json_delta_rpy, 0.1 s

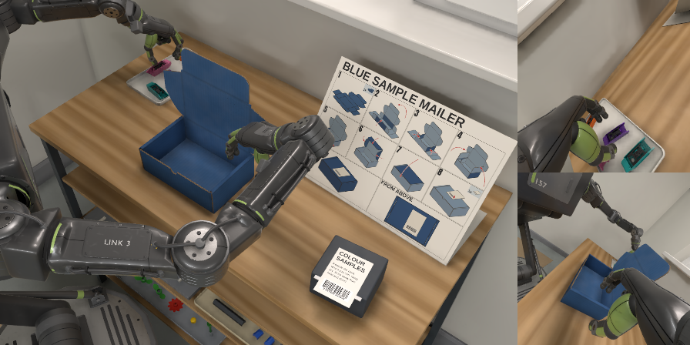R 541 -122 155, -11 23 -97, -36 90 26, 60, tips 15 9 124, 24 84 125, 6 84 125, -10 40 66, -22 39 60. L 530 393 103, 1 -1 -100, -100 -7 0, 48, tips 15 -16 124, 23 -78 125, 6 -78 125, -10 -40 66, -21 -40 60. Base. Camera 216 -864 999, 29 61 -73, 90 -43 0

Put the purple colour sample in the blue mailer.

{"right": {"position": {"x": 0.9, "y": -0.4, "z": -0.3}, "rotation": {"roll": 0.0, "pitch": 0.1, "yaw": -0.2}, "grip": 0.62}, "left": {"position": {"x": 3.2, "y": 2.2, "z": -1.1}, "rotation": {"roll": 0.3, "pitch": 0.1, "yaw": 0.4}}}
